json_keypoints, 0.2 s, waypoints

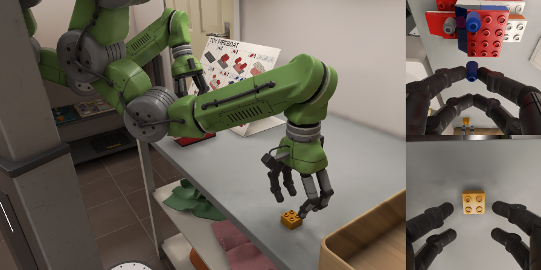R 194 -498 54, 0 0 -100, 36 93 0, 44, tips 18 -30 146, 18 30 146, -18 30 146, -18 -30 146. L 370 -94 132, -15 -36 -92, 93 -37 -1, 9, tips 18 10 146, 18 -15 147, -18 -5 145, -18 5 145. Base. Camera -314 -684 469, 69 58 -44, 61 -79 -7
{"right": {"points": [193.7, -498.0, 174.3, 182.6, -527.7, 54.3, 205.5, -468.1, 54.4], "thumb": [18.2, -30.0, 146.4], "index": [18.4, 29.8, 146.2], "middle": [-18.4, 29.7, 146.2], "ring": [-18.4, -29.7, 146.3]}, "left": {"points": [388.9, -50.3, 242.0, 383.7, -99.3, 131.7, 357.0, -88.7, 132.0], "thumb": [18.0, 10.2, 146.4], "index": [18.4, -14.6, 146.6], "middle": [-18.4, -4.6, 145.0], "ring": [-18.4, 5.1, 144.8]}, "base": [0.0, 0.0, 0.000]}

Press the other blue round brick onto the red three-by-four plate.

{"right": {"points": [193.7, -498.0, 174.3, 182.6, -527.7, 54.2, 205.5, -468.1, 54.3], "index": [18.4, 29.8, 146.0], "middle": [-18.4, 29.5, 146.0], "ring": [-18.4, -30.1, 146.1]}, "left": {"points": [389.3, -50.4, 227.4, 380.1, -97.7, 117.1, 361.5, -90.4, 117.3], "thumb": [18.1, -14.3, 133.0], "index": [18.4, 21.5, 126.1], "middle": [-18.4, 25.3, 125.2], "ring": [-18.4, -24.6, 124.9]}, "base": [0.0, 0.2, 0.000]}
